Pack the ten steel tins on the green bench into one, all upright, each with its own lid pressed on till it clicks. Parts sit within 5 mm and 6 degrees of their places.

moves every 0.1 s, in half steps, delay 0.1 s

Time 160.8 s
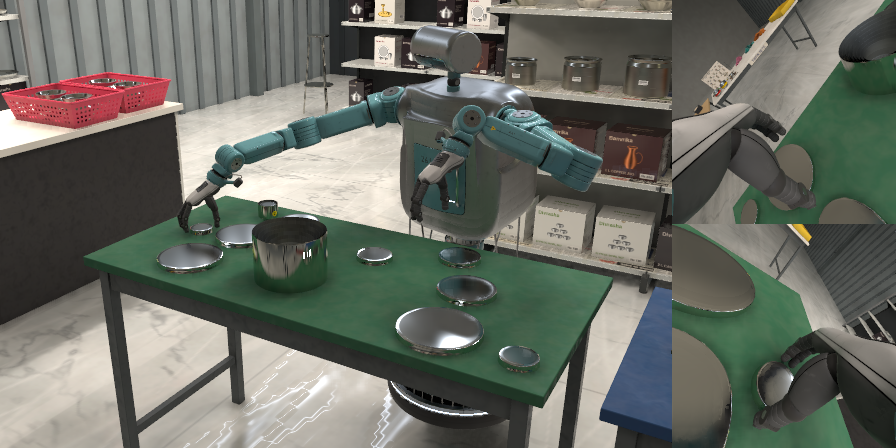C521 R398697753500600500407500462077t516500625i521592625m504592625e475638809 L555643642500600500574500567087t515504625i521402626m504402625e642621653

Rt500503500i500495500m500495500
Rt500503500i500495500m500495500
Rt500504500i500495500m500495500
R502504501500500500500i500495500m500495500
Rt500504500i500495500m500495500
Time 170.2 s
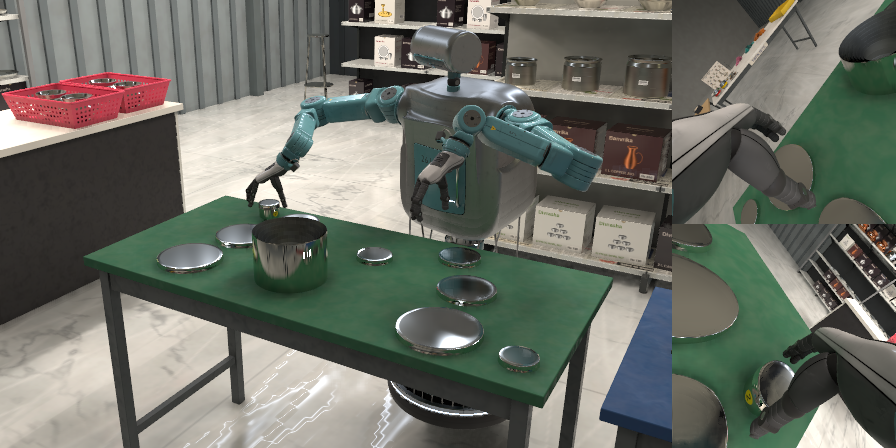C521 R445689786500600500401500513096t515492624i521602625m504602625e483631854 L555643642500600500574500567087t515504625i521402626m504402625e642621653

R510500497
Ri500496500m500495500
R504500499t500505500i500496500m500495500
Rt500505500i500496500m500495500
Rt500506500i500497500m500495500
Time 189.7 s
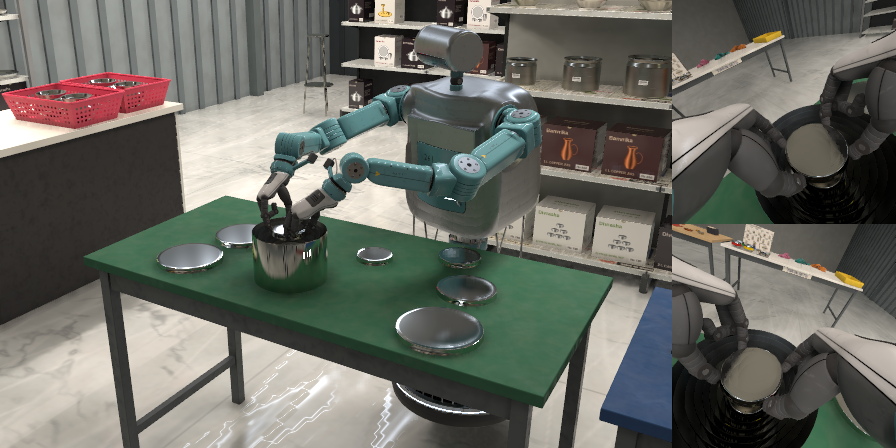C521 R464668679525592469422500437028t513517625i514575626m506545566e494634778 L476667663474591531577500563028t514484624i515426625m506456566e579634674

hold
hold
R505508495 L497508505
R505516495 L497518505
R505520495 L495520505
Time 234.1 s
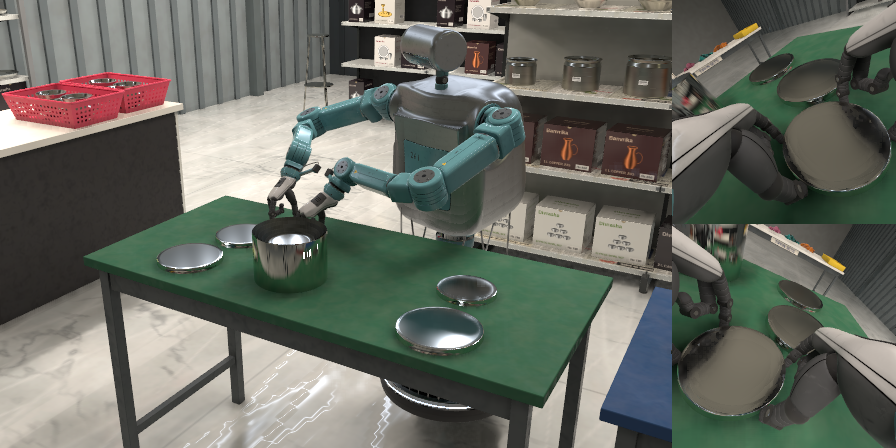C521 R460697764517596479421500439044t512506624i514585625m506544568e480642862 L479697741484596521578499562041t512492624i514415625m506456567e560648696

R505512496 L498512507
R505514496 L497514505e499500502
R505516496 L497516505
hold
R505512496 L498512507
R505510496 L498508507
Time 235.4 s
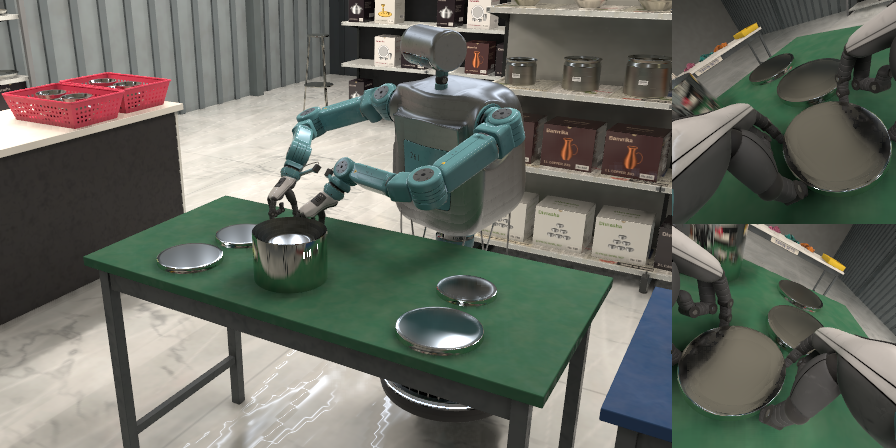C521 R460697764517596479421501439043t512506624i514586625m506544565e480642862 L479697741484597521578499562041t512492624i514416625m506456566e560648696

R507490494 L498490507
R507484494e496488499 L498484507
L498486507
R505494496
Lt503493500m500499499
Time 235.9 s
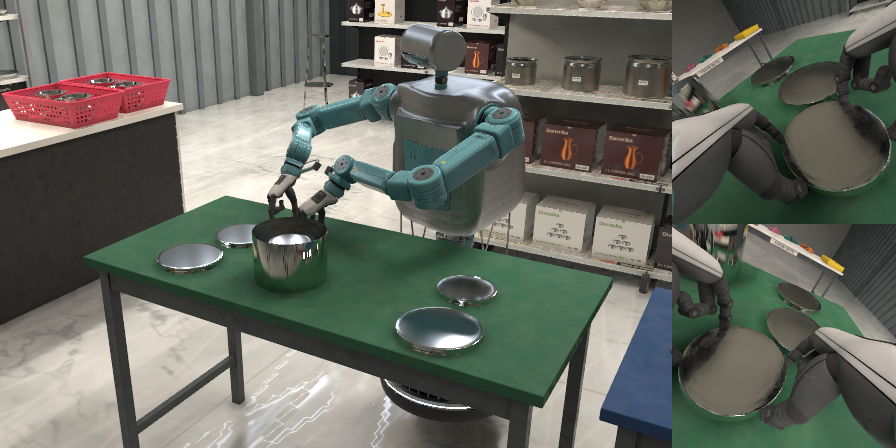C521 R460695764516596479421500439043t511507624i514586625m506544565e479641863 L479695741484596521578500562041t512492624i514415625m506456566e560647696

hold
R507496494 L497494505
R506478492 L497476505
R506456490 L497454503
R505440488 L498440499
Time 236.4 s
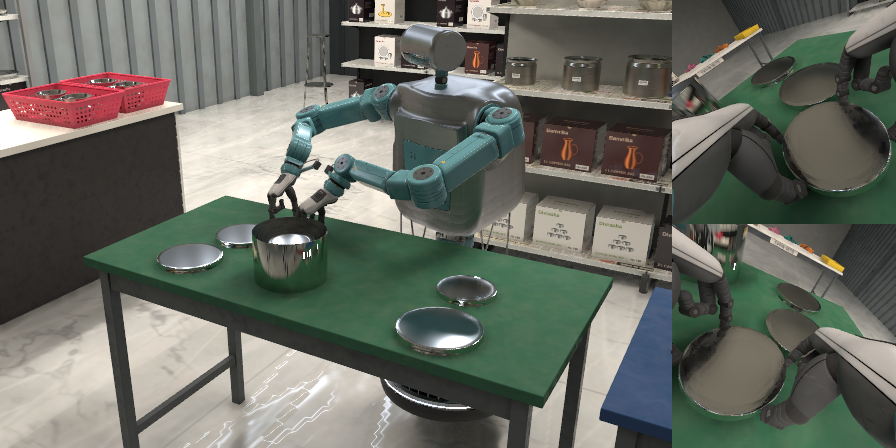C521 R460694764517596479421500439043t511507624i514586625m506544565e479640863 L479694741484596521578500562041t512492624i514415625m506455565e559646695

R506436484 L498436494e494464485
R506436476 L497436488
R506440469 L497438482
R506442463 L499440473
R507446459 L500444469
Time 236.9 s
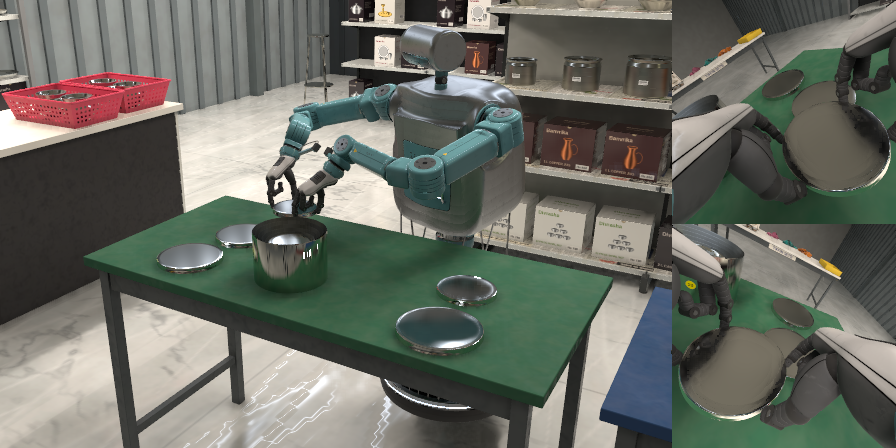C521 R460678760516596479421500439043t511507624i514586625m506544565e476637859 L478678737484596521578500562041t511492624i514415625m506455565e559638692

R507450450 L498450461
R506456446 L496454457
R507462442 L497460453
R508466438 L499464451e521476471
R507470436 L500470446e524478473
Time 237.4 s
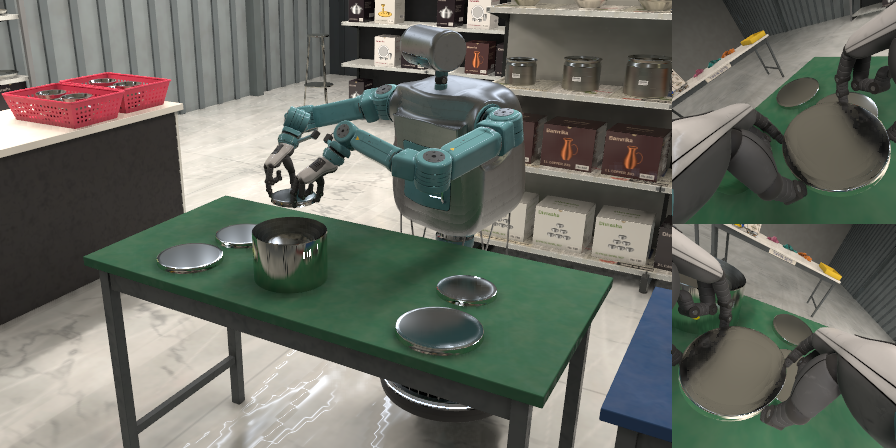C521 R460667750516596479421500439043t511507624i514586625m506544565e472636846 L478667727484596521578500562041t511492624i514415625m506455565e562632685

R507474434 L499474444e524484475
R507480434 L499478442e522488475
R506482432e496490433 L499482442
R506484432 L497482443
R508482431 L499480442501502502500
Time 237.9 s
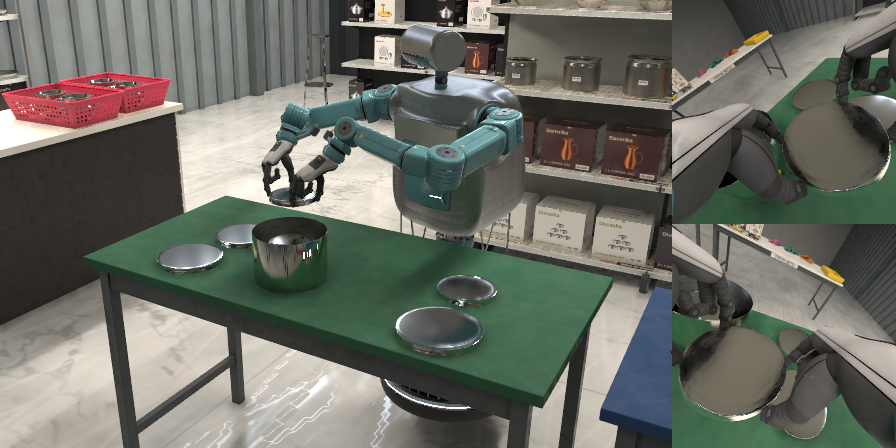C521 R460660733517596479421501439043t511507624i514586625m506544565e469634829 L479660709484596521578500562041t511491624i514415625m506455565e568628678

R508486431 L499482442
R506484432 L499484442
R506484432 L499484442
R508484431 L499484442
R508486431 L498484440
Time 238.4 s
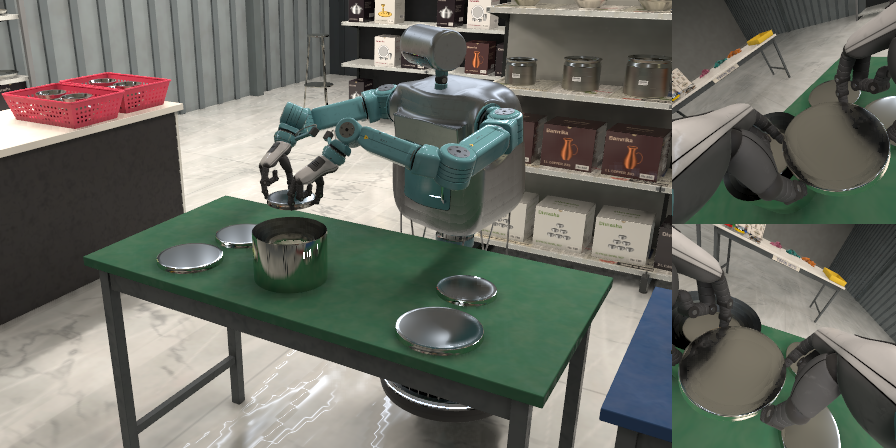C521 R460656716517596479421501439043t511507624i514586625m506544565e471632812 L479656693484596521578500562041t512491624i514415625m506455565e574626674

R506486432 L499486442
R505488430 L497488443
R507492429 L498492440
R507498429 L498496440
R508504431 L499502442
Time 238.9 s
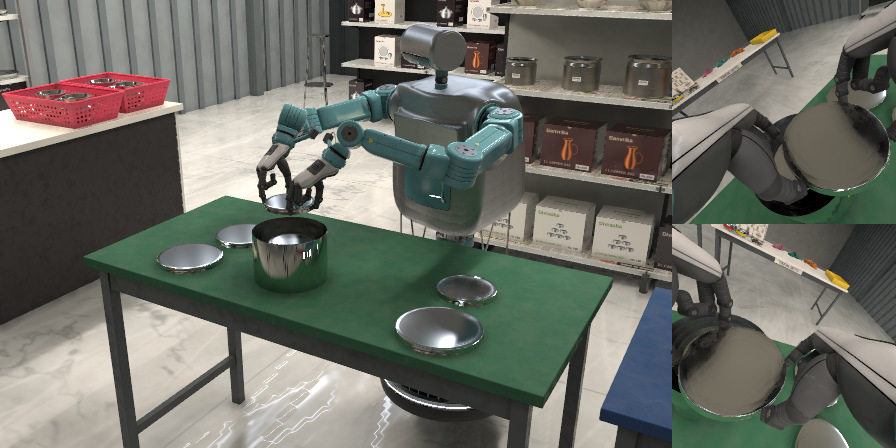C521 R460654699517596479421501439043t511507624i514586625m506544565e477628795 L479654676484596521578500562041t512491624i514415625m506455565e577625671

R507514436 L497514445
R506526440 L497526451
R506540455 L497540466e504512499
R506546469 L497546480t504498501i501502500m500500501
R506532484 L496530495t504499501i501501500m500501502
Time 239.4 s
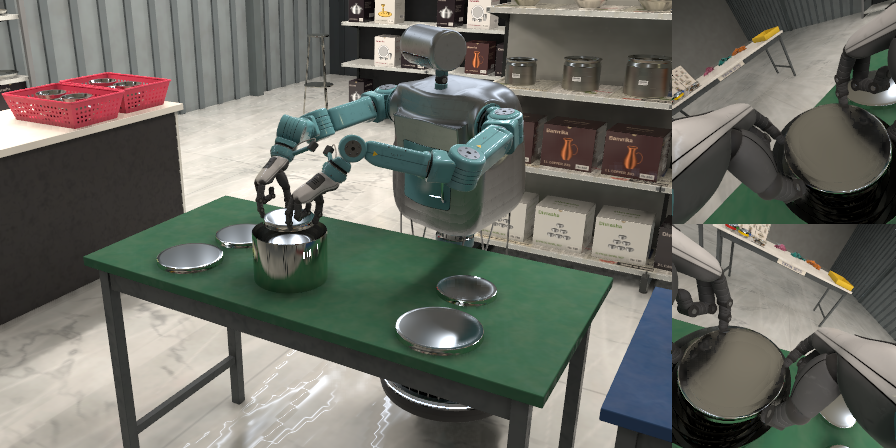C521 R461660685517596479421501439043t511507624i514586625m506544565e486626781 L479659661484596521578500562038t511489624i514417625m506455565e578627671

L497510503t504500500i501500500m500501503
R507498494t505504501i501495500 Lt504500500m500501503
Lm500500503
hold
R505500496 L496500507i501500500m500500502
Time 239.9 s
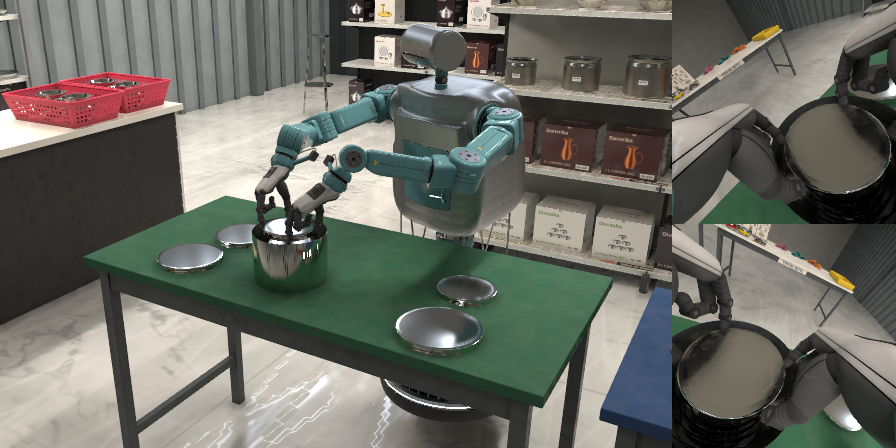C521 R461664683517596479421500439043t511507624i514586625m506544565e488628780 L479664660484596521579500562039t511490624i514416625m506457569e579628671

R505506496 L496506507
R505514496 L496514507i501501500
R505518496 L495518505t505498501
R505516496 L495514505i501503501m500500499
L496508507
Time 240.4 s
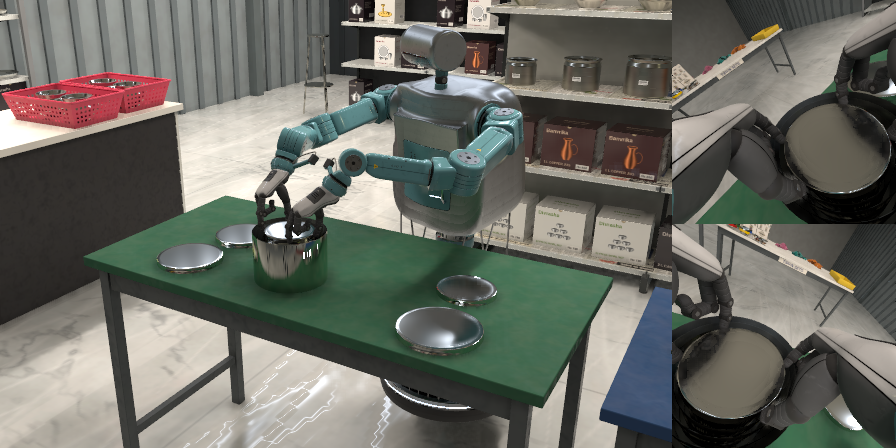C521 R461667683517596479421500439043t511507624i514586625m506544565e488630780 L479667660484596521579500562039t511490624i515416625m506457571e579630671

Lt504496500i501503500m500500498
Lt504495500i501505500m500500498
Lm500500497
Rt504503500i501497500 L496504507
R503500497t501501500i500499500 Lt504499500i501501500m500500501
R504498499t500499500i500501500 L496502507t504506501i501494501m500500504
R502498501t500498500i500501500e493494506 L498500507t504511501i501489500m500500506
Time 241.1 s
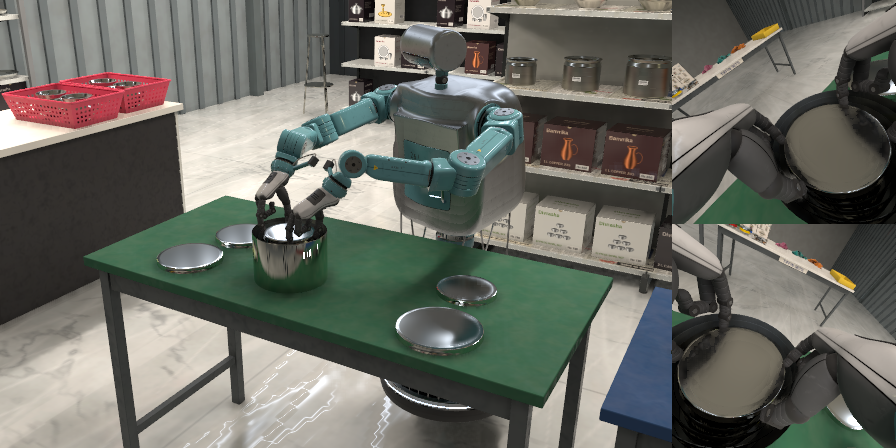C521 R461668683517596479421500439043t511507624i514586625m506544565e488630780 L479667660484596521578500562038t511490624i514416626m506457568e579630671

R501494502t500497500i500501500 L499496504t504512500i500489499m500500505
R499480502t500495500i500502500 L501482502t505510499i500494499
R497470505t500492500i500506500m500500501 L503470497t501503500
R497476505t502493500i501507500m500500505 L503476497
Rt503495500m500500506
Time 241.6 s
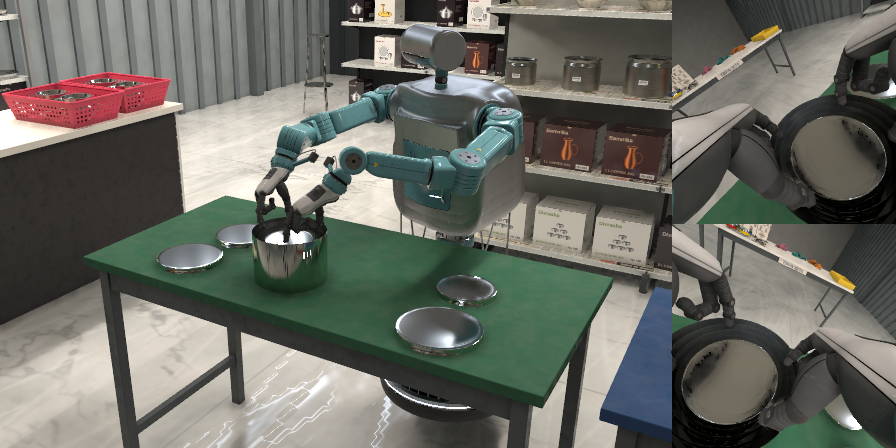C521 R461664684517596478421500439049t511503624i514590625m506544566e487628781 L479664660483596521579500562057t516503624i515404625m506457574e579629671

Rm500500506 Lt500499500
Rt502499500m500500504
R499502498t501503500i500496500m500500503 L500502500t500499499i500504500
R503506495t501506500i500494500 L499508502t500494500i500506500
R507512494i500494500 L495516505t500495500i500506500
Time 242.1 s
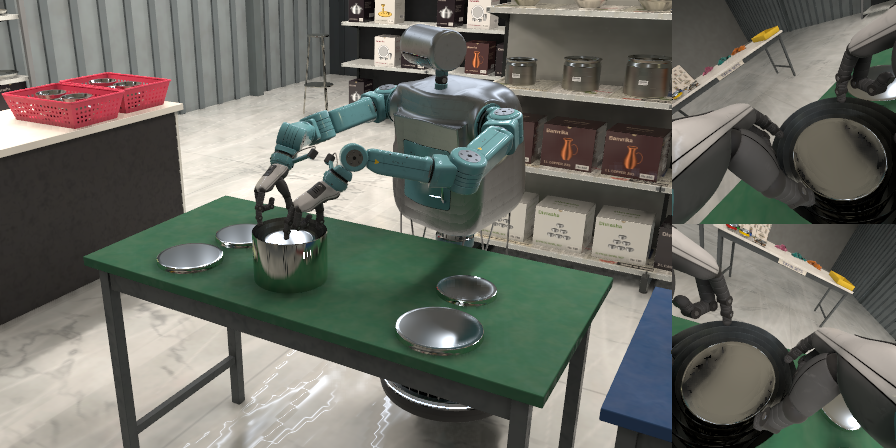C521 R460663684517596478421500439055t515499624i515594625m506543573e486627781 L479663660483596521579500562055t515502624i515405625m506457574e579628671

R506516492t500505500i500495500 L493518506502502499500t500494500i500506500
R506516492t500504500i500496500 L493516506t500495500
R506516492t500509500i500491500m500500498 L496516507t500497500i500504500
R506518492t500502500i500498500m499500500 L496516507t500492500i500509500m500500498
R506518492i500502500 L494516508t500499500i500500501m500500501
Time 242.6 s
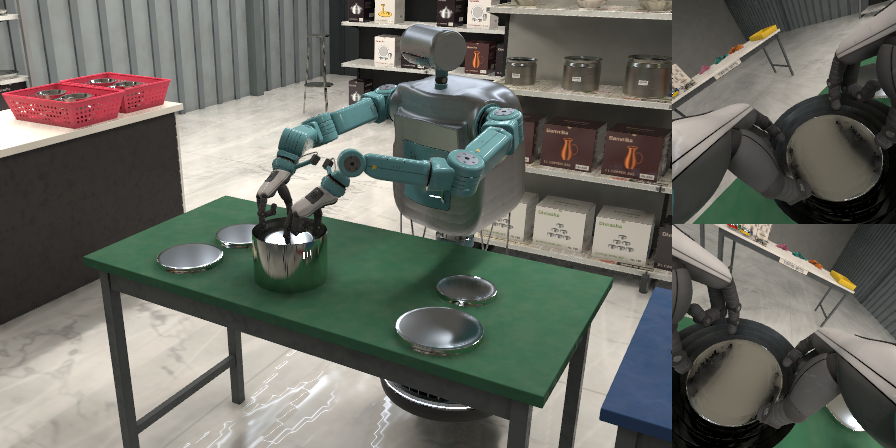C521 R462667682517596478421500439041t515508624i515584625m506544574e488629779 L478667661484596522579499561043t515494624i515414625m506457574e578630672

R506518492m500500501 L495518505i500497500m500500501
R505524495 L497524503
R502528499 L501530502
R500530500 L501532502
R499530498t501499500 Li500498500
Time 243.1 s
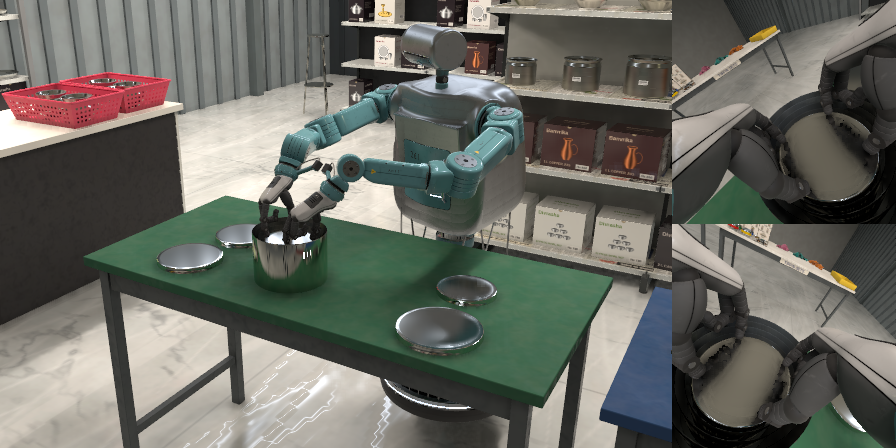C521 R463670681517596478421499438042t515508624i515587625m506544574e490630778 L477670663482596522579501561041t515492624i515415625m506457575e577632672

Lt500502500
R499526498t500498501 L498526501
R499512498 L498512501t500503500
R498494499t500497501 L498494499
R495470504 L502470493t500503501e506480492
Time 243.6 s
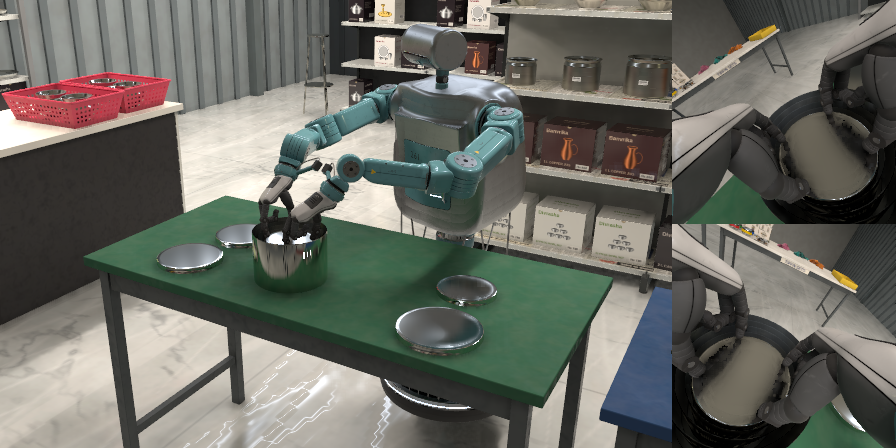C521 R463670681517596478421500438041t515509624i515587625m506544574e490630778 L477670663483596522579500561041t515491624i515414625m506457575e577632673

R490446509i500499500 L507446490e507468490
R491438513t500500499 L511438489t500499500
R493450512 L509448489
R495472505t500501500 L504472493i500501500
R497490503 L501492498
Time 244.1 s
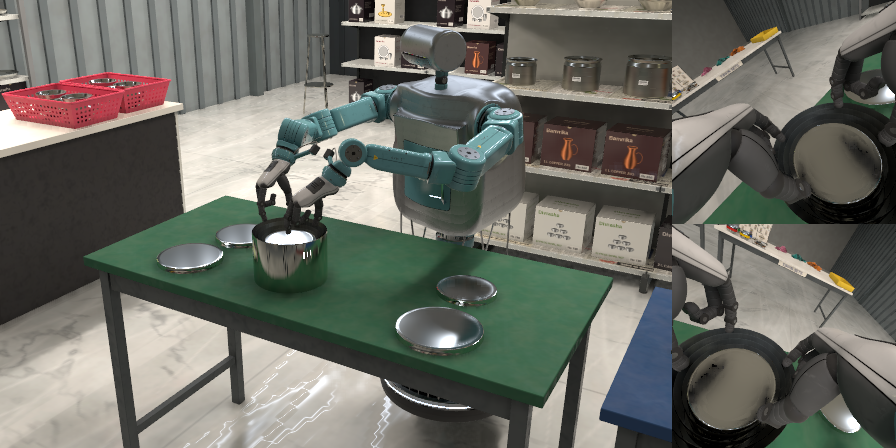C521 R462660683517596478421500439043t515506624i515586625m506544574e487626780 L479660661483596522579500561043t515493625i515413625m506457575e578626671

hold
L500500500
B500500501
B496504509
B490510524
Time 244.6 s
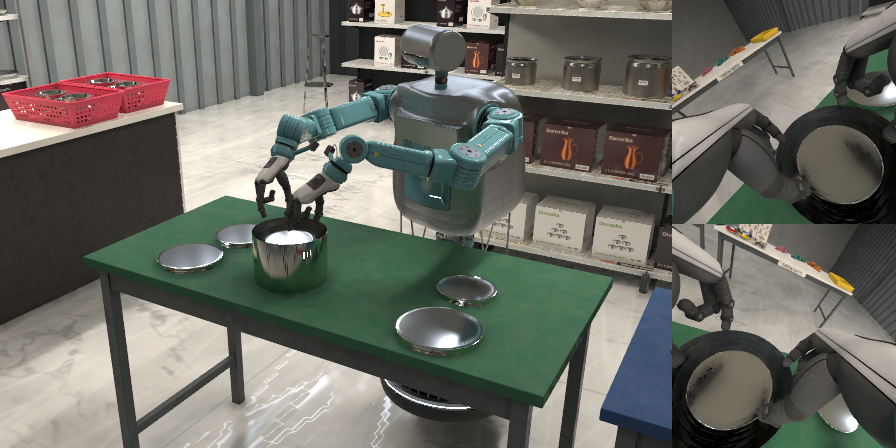C521 R461658683517596478421500438043t515507625i515586625m506544574e487625780 L480657660484596522579500561042t515493624i515414625m506457575e578625671

B483516541
B477521554
B473525562
B472526565
B473524563
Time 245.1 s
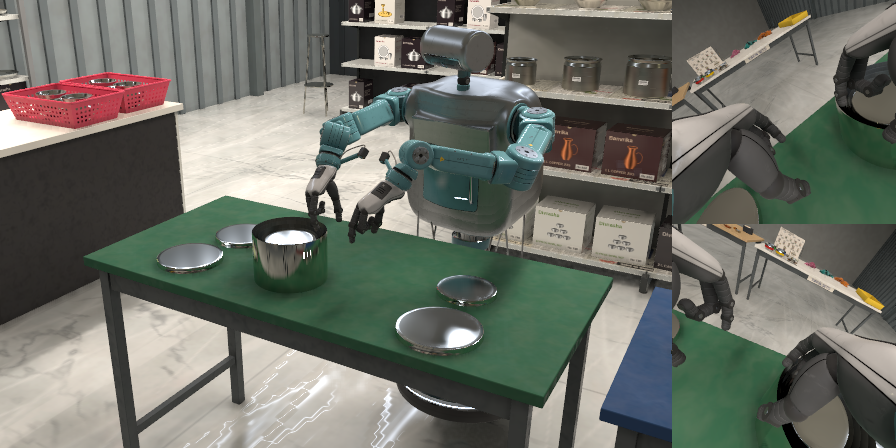C521 R500658659521596482434500425042t515507625i515586625m506544574e504625761 L522657639480596519566500575042t515493624i515414625m506457575e612625668

B477521556
B482517544
B489511528
B495504512
Ri500501500
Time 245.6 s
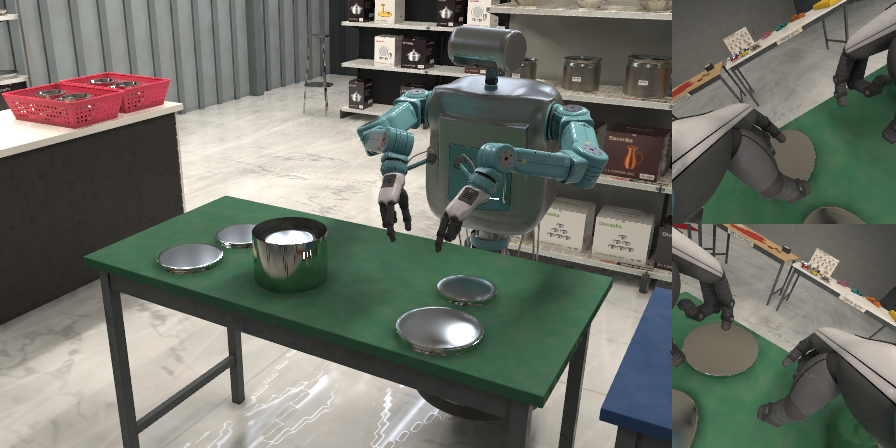C521 R539657644523596486447500415042t515507625i515586625m506544574e528625744 L564657628476596515553500585042t515493624i515414625m506457575e652626673

hold
hold
hold
hold
hold
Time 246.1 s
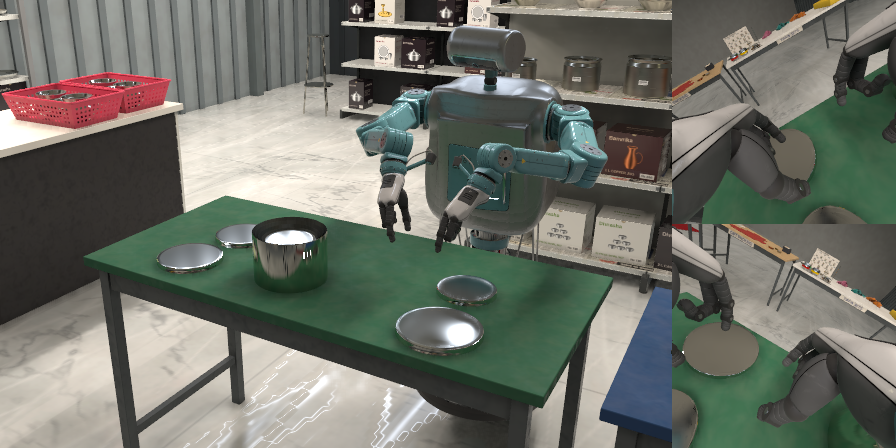C521 R538657644523596486447500415043t515507625i515587625m506544574e528625744 L563658629477596515553500585042t515493624i515414625m506457575e652625673

R519522509t500497500i500503500 L522522506t500503500i500497500
R538544518501500502500t500491500i500509500 L545544514t500508500i500492500
R550560523t500487500i500510501 L563560516499500498500t500513500i500490501
R554562524i500509500 L567564519i500491500
R556566528502500501500 L570568520499498498500i500494500
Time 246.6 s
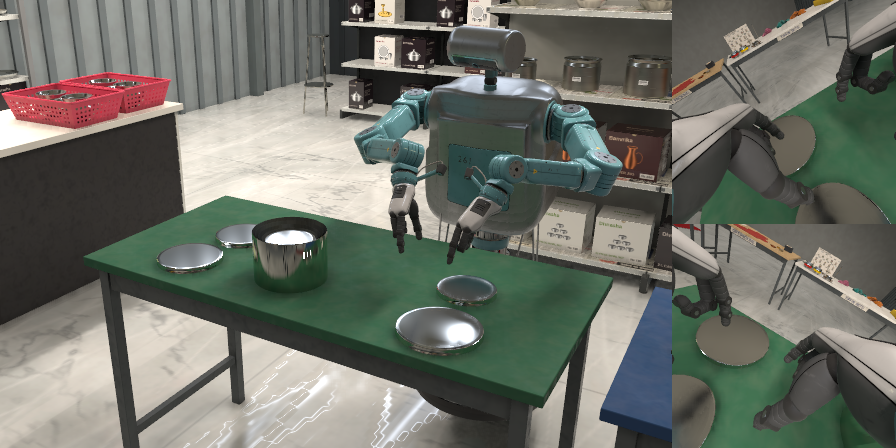C521 R546667648522596486447500415059t515496625i515597626m506544574e527631745 L573667631477596514553500585057t515503624i515404626m506457575e662630672

R557566528 L570566520
R557568526i500501500 L568566521499500498500
R557566526502498501500e512534505 L566566519e567516517
R550558523 L561558516499500498500
R541546520501500502500 L550546515499500498500
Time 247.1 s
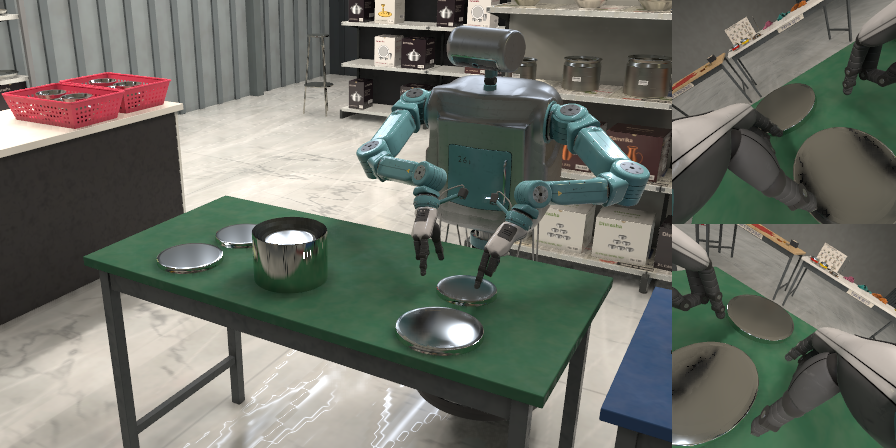C521 R561684655521597487448500415063t515494625i515600625m506544574e529642748 L591684636478597513552500585063t515506624i515400626m506457575e682638676

R524528512 L527528509
L509510504
hold
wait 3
L499500498
R498500501
